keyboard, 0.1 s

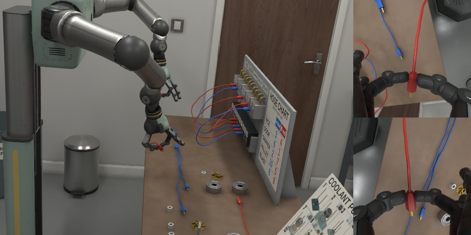R 3 711 1598, 22 95 20, 86 -29 42, 8, tips 0 -16 129, 23 78 145, 0 9 129, -23 84 143. L -10 638 2015, 14 99 -8, -92 16 36, 8, tips 0 14 126, 23 -79 145, 0 -11 132, -23 -78 145. Base. Camera 818, 3 34 94, 100 -9 0

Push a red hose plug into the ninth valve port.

R> a3 r11 s3 i2 q4 l3 x8 L> a1 r11 s17 k1 e6 l1 x8
